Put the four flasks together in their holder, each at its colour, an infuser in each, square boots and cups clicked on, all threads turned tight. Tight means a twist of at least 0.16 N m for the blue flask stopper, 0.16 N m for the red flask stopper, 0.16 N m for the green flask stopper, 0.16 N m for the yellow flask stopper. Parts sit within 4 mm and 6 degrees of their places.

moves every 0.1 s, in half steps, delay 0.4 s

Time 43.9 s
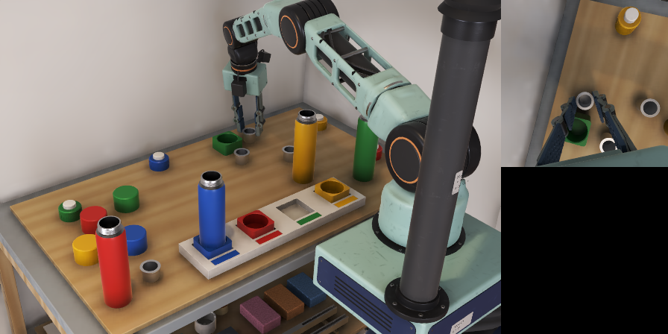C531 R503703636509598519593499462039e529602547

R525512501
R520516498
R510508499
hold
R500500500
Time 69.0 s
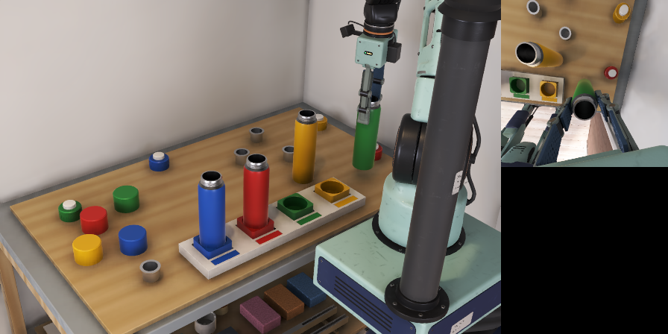C531 R570666592500600500550500587051e583549517

R416506422497502501500
R415514423495504504500
R415520423491506507500
R430520434490506505500
R450516451493504503500
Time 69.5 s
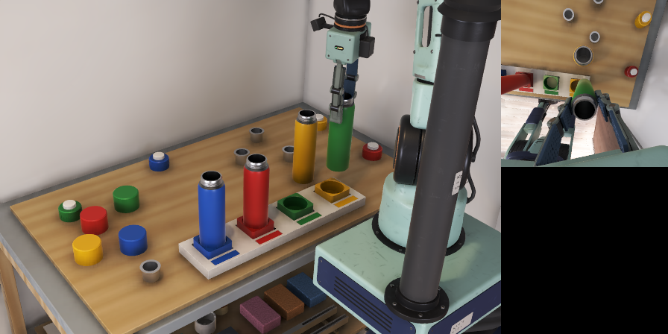C531 R550658572501600501549499587051e574540500

R472510469
R490502485
R499500497499500502500
hold
hold
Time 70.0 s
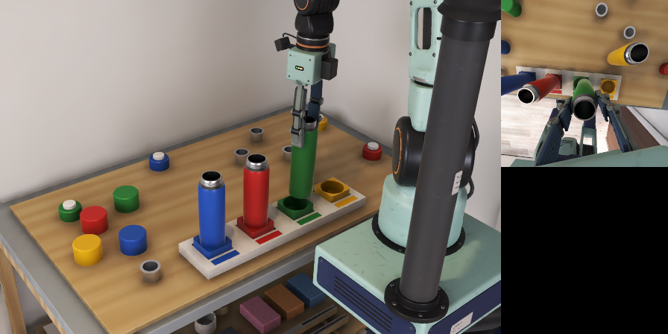C531 R530663553498600495553505584051e569539496

R500498500
R500500500
R499510502
R499520502e507506523
R501518503e508506521
R502514501e502504513
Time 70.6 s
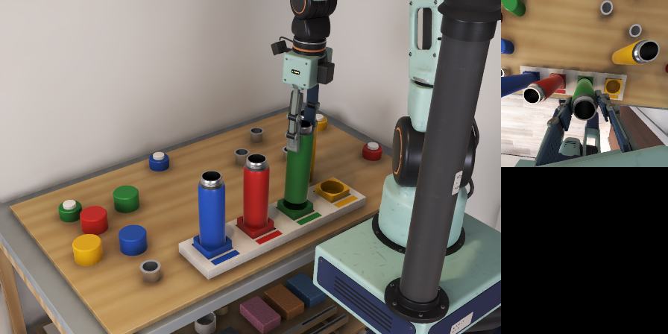C531 R529663551497600495553506584051e569538496

R497518493503500499500
R493524491508500495500
R495526490508500495500
R495526492505500496500
R499516497
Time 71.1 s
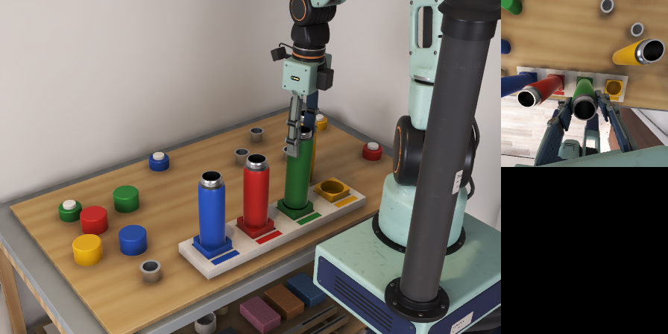C531 R529667552497600495553506584051e570540500

hold
hold
R500502500
R500504500
R500518500
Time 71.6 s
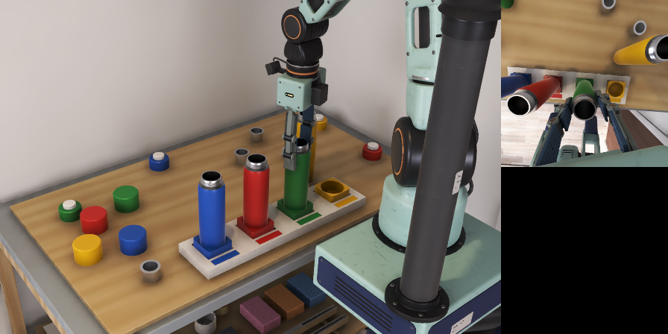C531 R528673550500600500553500585051e567540502

R500530500
R502518501
R503500499
R501494498
hold
hold
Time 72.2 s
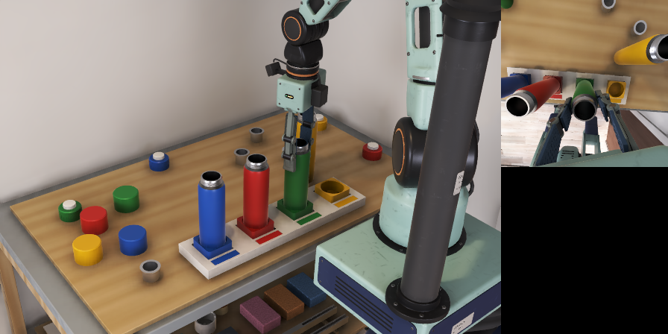C531 R528674550500600500554500584051e567541503

hold
hold
hold
R500502500
R500506500
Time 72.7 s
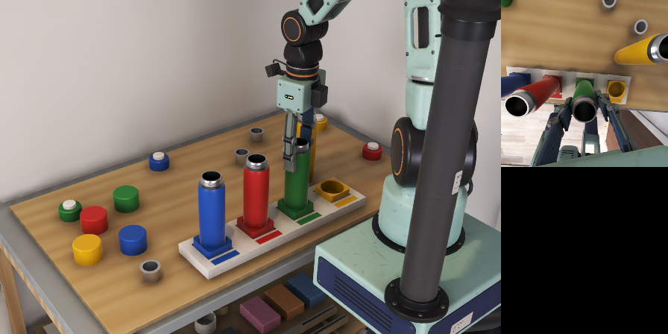C531 R528674550500600499553500585051e567540502

hold
hold
R500492500
R500482500
R500484500
hold
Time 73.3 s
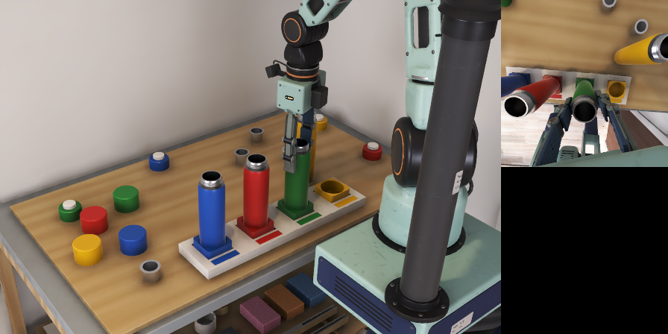C531 R528674550500600500553500585051e567541503

hold
R500508500
R500516500
R500512500
hold
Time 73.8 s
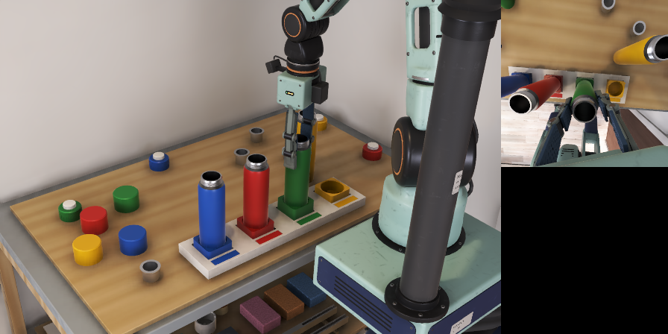C531 R528672550500600499553500585051e567540501

R500500500
hold
hold
R500500500500500500517
hold
hold
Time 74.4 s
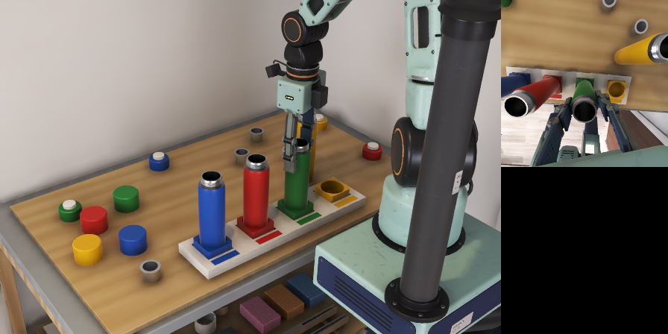C531 R528674550500600499553500585051e567541503

hold
R500496500
R500480500
R500456500
R500428504500504500500
R500410512500506500500
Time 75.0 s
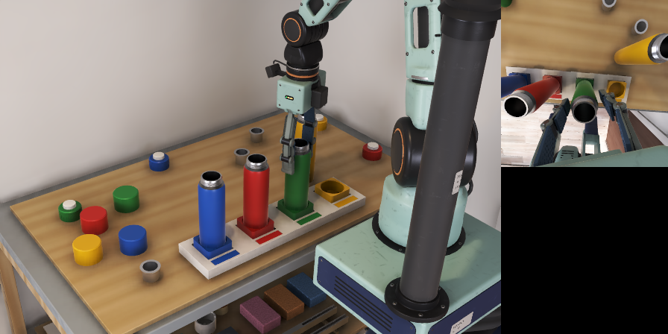C531 R528674550500600499553500585068e567541503

R501420522500508500500
R499440537500508500500
R501474557498508499500
R503502576498508499500
R509514594500510500500
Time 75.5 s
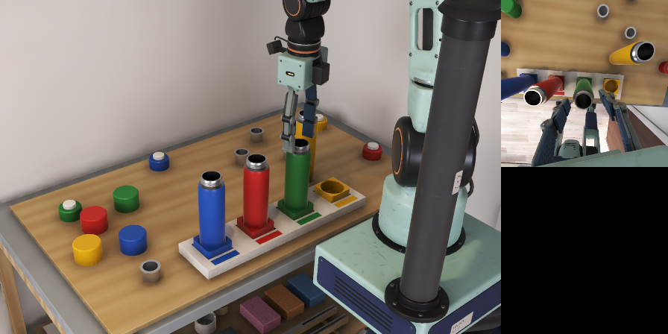C531 R528660551500600500555500583068e568537492

R515516603500512500500
R523520602502510501500
R528528594502510501500
R526530569e513532557
R520530545503504499500
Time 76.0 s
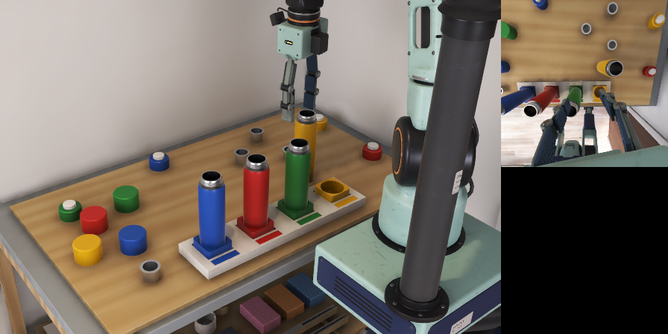C531 R529653568501600499562500578068e569540502

R511518521
hold
hold
hold
R500500500
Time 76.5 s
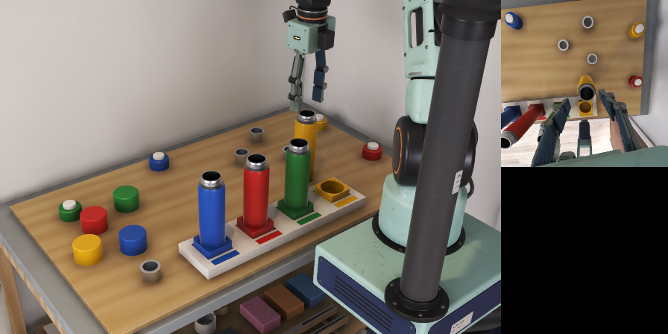C531 R535661590500600499568501573068e571550520

R500512500
R500532500
R500548500499500502500
R498556499
R498554499
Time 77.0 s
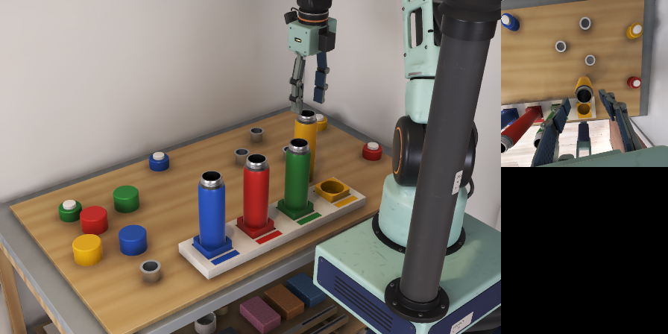C531 R536661591500600500568500573068e571550520

R498542499
R499524502
R500510500
hold
hold
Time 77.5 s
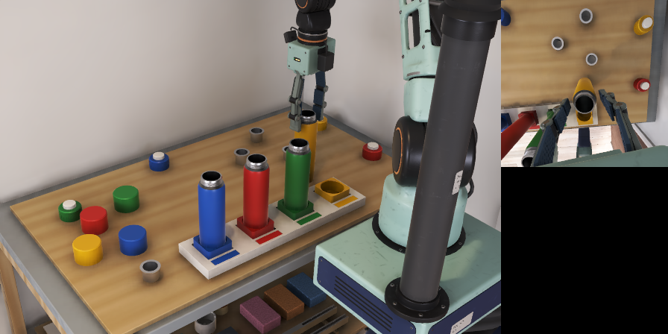C531 R535674590500600499568501573068e570554526

R502500501500500500475
hold
R500500500
hold
hold
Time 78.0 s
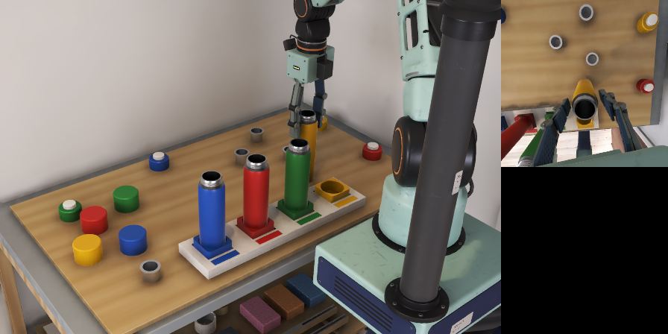C531 R535677590500600499568501573068e570555527

hold
R500496500
R500478500
R501458498
R509444485
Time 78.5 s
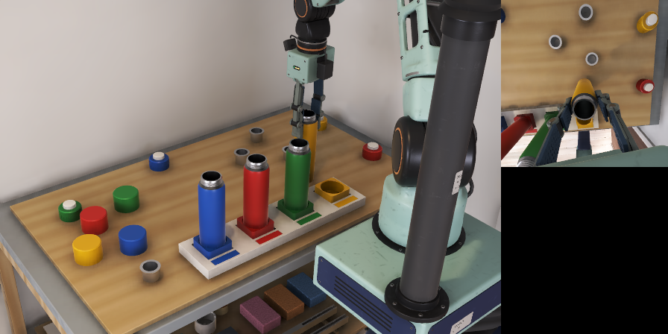C531 R535677590500600499568500573051e570555527

R520438467502500501500
R537440443505500503500
R548450424504498505500
R553474415502498504500
R550498420502500504500
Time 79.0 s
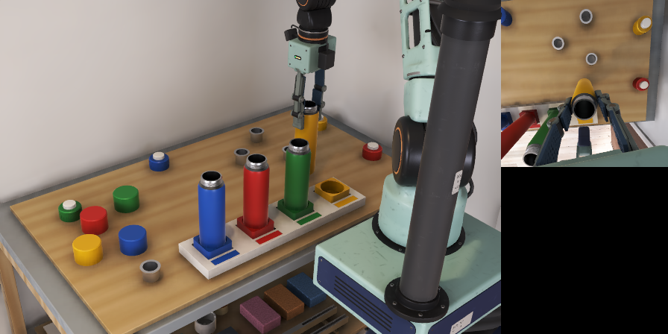C531 R536669589500600499568501573051e571551523

R537516443
R523524465
R509518485
R503506495
hold
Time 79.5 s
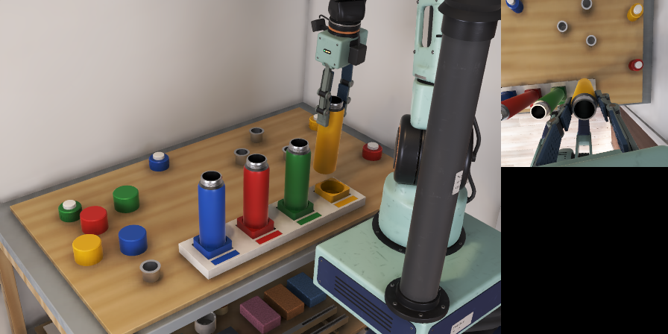C531 R548659570495600505567500574051e574539497

hold
R500510500
R501522498500498500500
R501522498
R501514498
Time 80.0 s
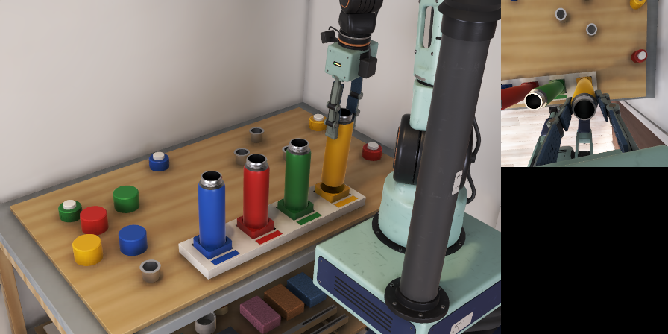C531 R551663565495600504568500574051e574538495

R498516503497500498500
R492524509494500494500
R492530509492500493500
R494526506496500495500
R497514501
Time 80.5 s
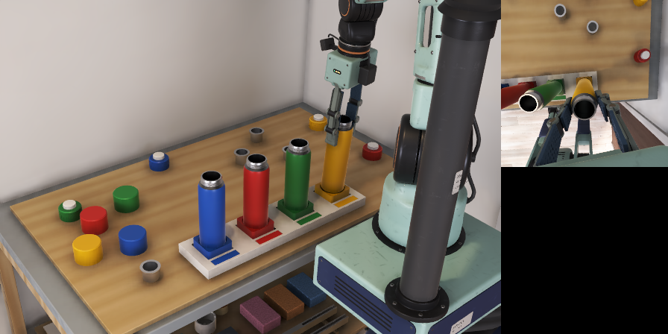C531 R551667565495600504567500574051e575539498

hold
R500504500
R500504500
R500506500e509504505
R500520500
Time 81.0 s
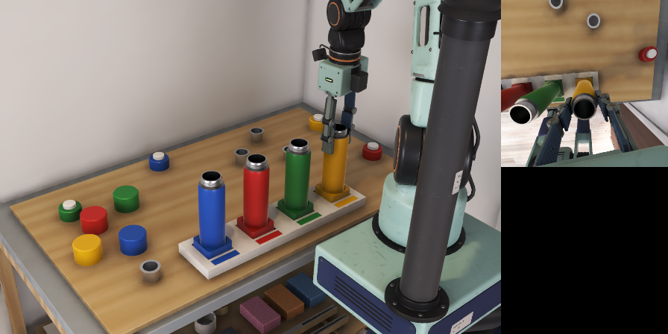C531 R550673566500600499567501574051e574542507

R500530500
R500518500
R501500498
R500496500
hold
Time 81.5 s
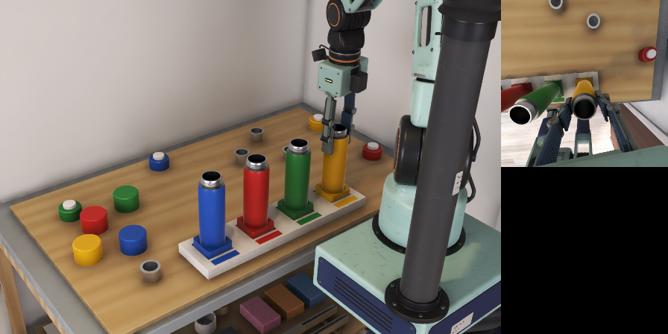C531 R550673566500600500567500574051e575543508

hold
R500500500
R501504498
hold
R500504500
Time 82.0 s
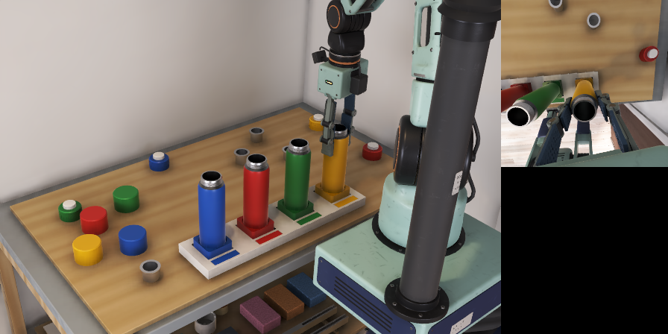C531 R550674566500600499567501574051e575543508

hold
hold
R500492500
R500482500
R500484500
hold
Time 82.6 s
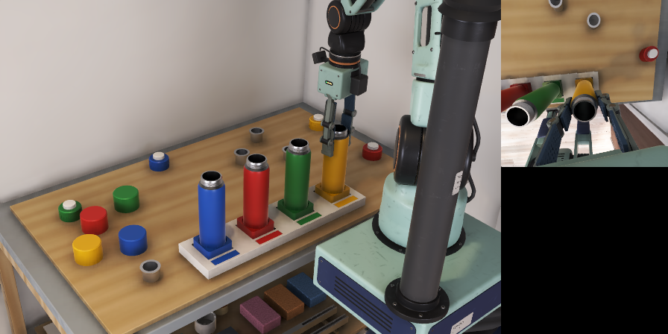C531 R550674566500600500567500574051e575543508

hold
R500510500
R500518500
R500514500
hold
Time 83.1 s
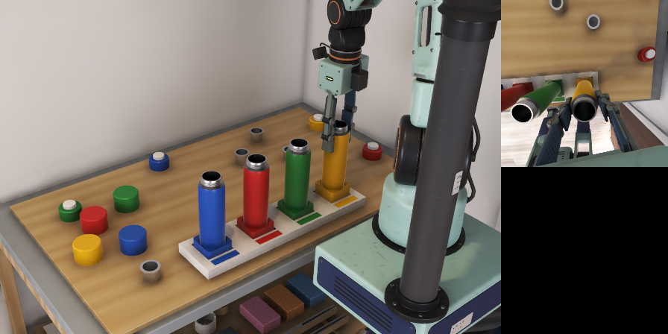C531 R550672566500600500567501574051e575542506

R500502500
hold
R500502500500500500517
hold
hold
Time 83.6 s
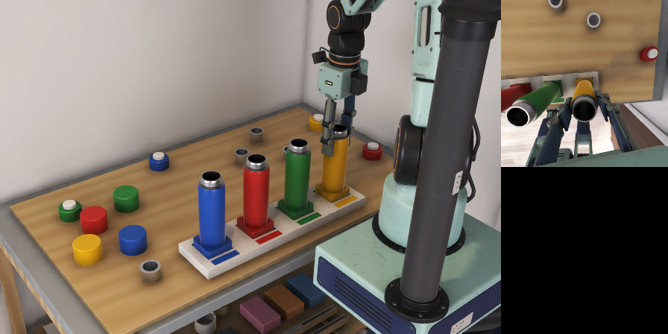C531 R550674566500600500567501574051e575543508

hold
R500500500
hold
hold
hold
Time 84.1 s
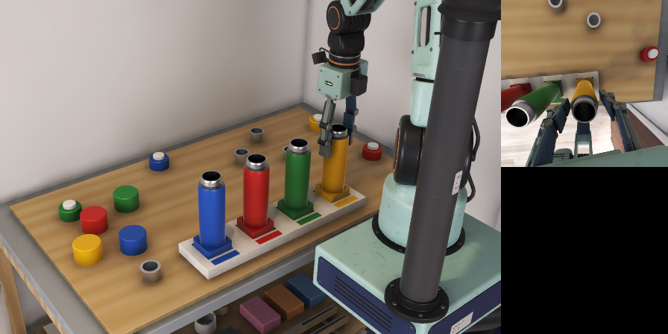C531 R550675566500600500567501574068e575543508

R500496500
R500482500e502482501
R500466500e502466504
R500462500e500460504
R500470500e498468503
R500484500e499482502
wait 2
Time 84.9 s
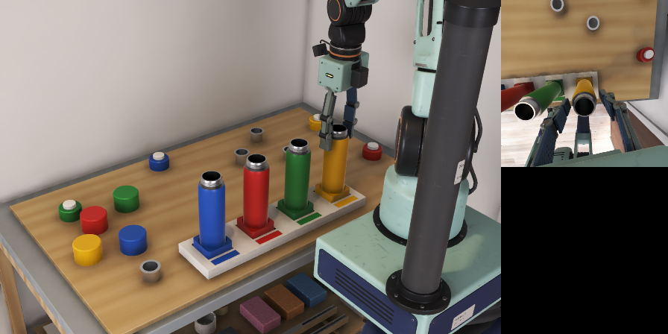C531 R550669566500600500567500574068e575539508

R500498500
hold
R500498500500500500488
R500482500
R498458499
R484442495
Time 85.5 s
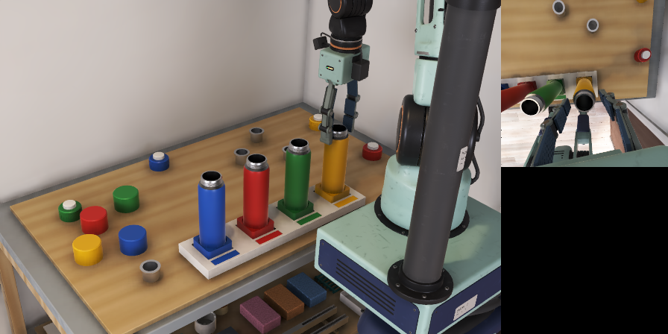C531 R550666566500600500567501574068e575534508

R464438490
R433458483
R403484475
R388510470
R383526469
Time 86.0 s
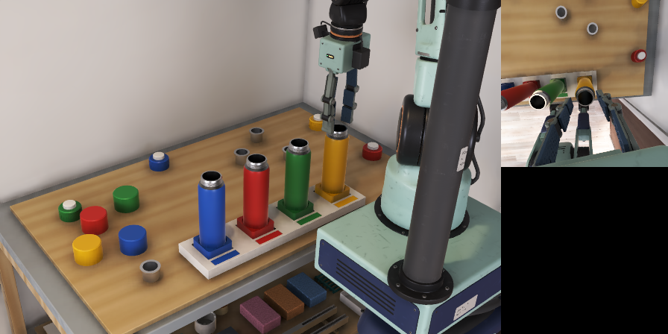C531 R549658566500600500567500574056e574532502

R386536469499502502500
R386540469
R388544465
R389546464
R395550461
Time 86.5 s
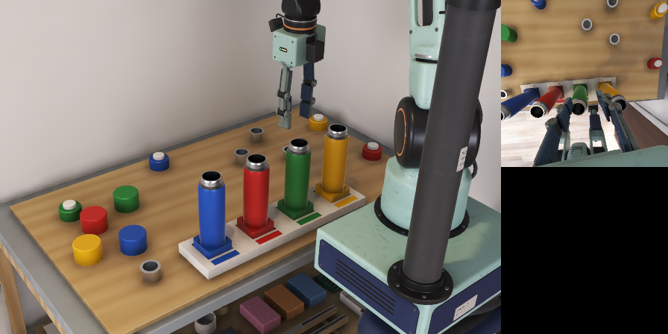C531 R523656559500600500567500574056e567533503

R397556457
R405560448e429540525
R417564436e428540515
R429562425e431534498
R436556413
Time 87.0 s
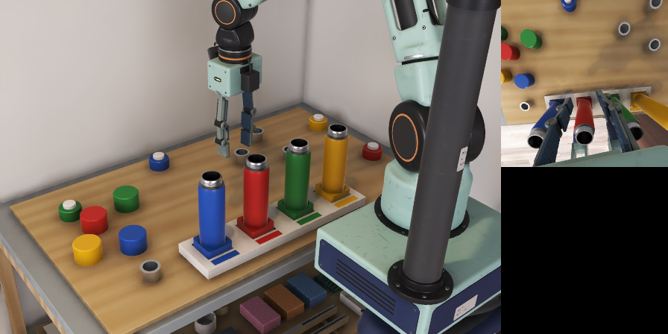C531 R492668549500600499568500574056e550541515

R443548401
R449540395500502500500
R453536392
R457536393
R465532414
